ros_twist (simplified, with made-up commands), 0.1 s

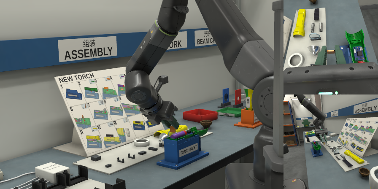R 492 277 900, 62 -43 -66, -57 -82 0, 21. Base. Camera -919 222 1240, 98 11 -16, 10 -99 -4

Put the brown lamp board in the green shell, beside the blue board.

twist: {linear: {x: -0.044, y: -0.179, z: 0.071}, angular: {x: 0.00, y: 0.00, z: 0.00}}
gripper: {position: 0.015}
cmd_vel: {linear: {x: 0.000, y: 0.000}, angular: {z: 0.00}}
